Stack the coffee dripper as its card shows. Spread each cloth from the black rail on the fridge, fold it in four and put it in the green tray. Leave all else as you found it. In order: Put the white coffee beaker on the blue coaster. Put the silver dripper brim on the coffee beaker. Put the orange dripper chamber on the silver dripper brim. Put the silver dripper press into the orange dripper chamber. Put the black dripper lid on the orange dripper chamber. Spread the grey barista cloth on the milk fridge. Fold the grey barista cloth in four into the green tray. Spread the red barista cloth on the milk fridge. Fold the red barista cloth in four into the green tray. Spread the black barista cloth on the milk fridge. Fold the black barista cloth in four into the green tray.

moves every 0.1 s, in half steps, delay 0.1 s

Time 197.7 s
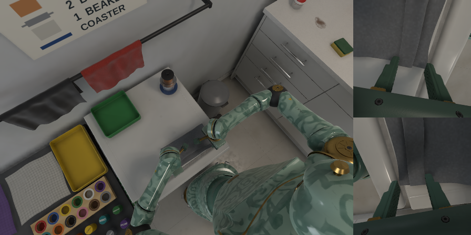C572 R543731291503600494443507582042e605677329 L496731263503600494557493418043e466692201

R500512500 L501512502
R502508499 L500508500
R500504500
hold
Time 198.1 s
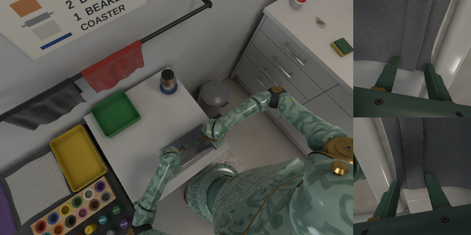C572 R543733291503600494443507582042e605678328 L496734263503600494557493418043e467693200

hold
hold
R503498497 L503500497
R504498494499502498500 L504500494501500497500
R504498494 L504498494
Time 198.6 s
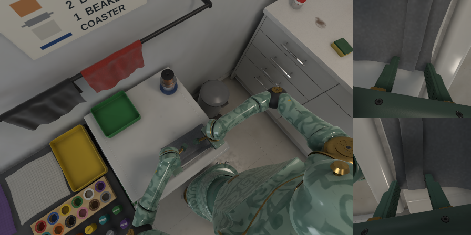C572 R543733291504600494443507582042e605678328 L496734263504600494557493418043e467693200

R504498494 L504498494500500500500
R504498494 L504498494
R504496494 L504496494
R502494495 L504494494
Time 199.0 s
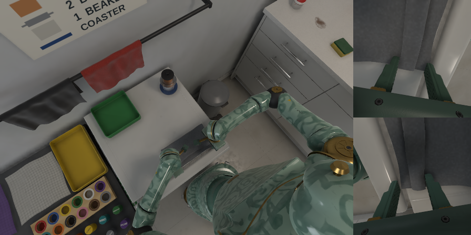C572 R544733290504600494444507582042e605678328 L497733262504600494557493418043e467693199

R502492495 L502494495
R502492495 L502492495
R503490497 L502490495
R505488496 L502488495
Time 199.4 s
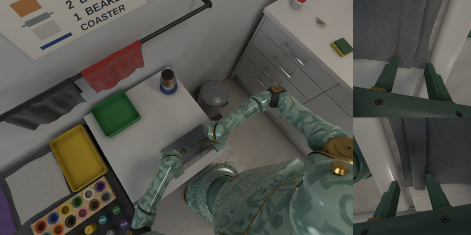C572 R545731289504600494444507582042e605676329 L498732260504600495557493418043e466692199

R504488494 L504488494
R504488492 L506488494
R505488492 L505488492
R507490489 L507490489
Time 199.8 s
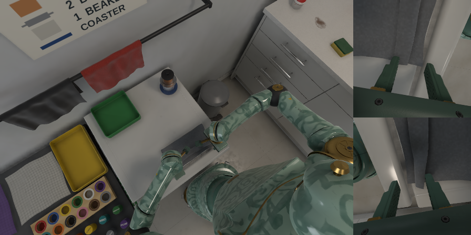C572 R546729288504600494444507582042e604675330 L499729259504600495557493418043e464690199

R510492486 L509492488
R511494483 L512494485e502502493
R513496483 L512496481
R512500481 L514500480
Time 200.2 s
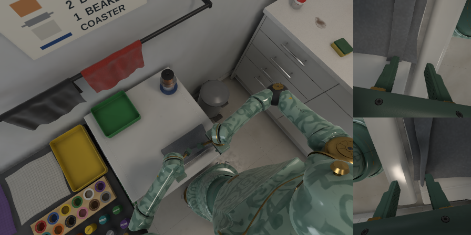C572 R548727285504600494444507582042e604674330 L500728256504600495557493418043e464689197

R512504481 L514504480
R513508478 L514508480
R513508478e504516494 L514508480
R514502480 L514502480
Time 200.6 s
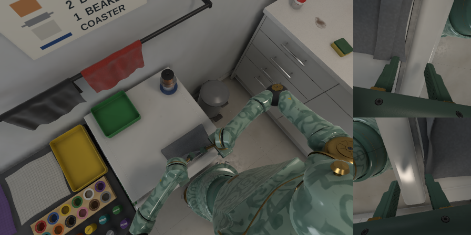C572 R550729280504600494444507582042e604676329 L503729252504600495557493418043e465690194

R512496485 L513498483
R509486488 L508488487
R505480492 L505480490
R502486495 L502484495
